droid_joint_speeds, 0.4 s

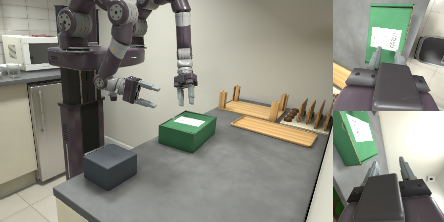R joints -9 34 78 95 -7 -106 -90, 401 -111 190, 95 26 -19, 20 0 98, 59. L joints -8 36 34 101 -56 -26 -28, 460 50 145, 32 -41 -85, -94 -3 -34, 40. Torso joints 877. Base. Camera 921 -887 443, -49 82 -31, 85 53 5

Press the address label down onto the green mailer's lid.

[0.01, 0.00, 0.00, 0.00, -0.01, 0.00, 0.00, 0.37, 0.43, -0.28, -0.17, 0.41, -0.55, -0.04, 0.14, 0.36, 0.000, 0.000, 0.000, 0.000]
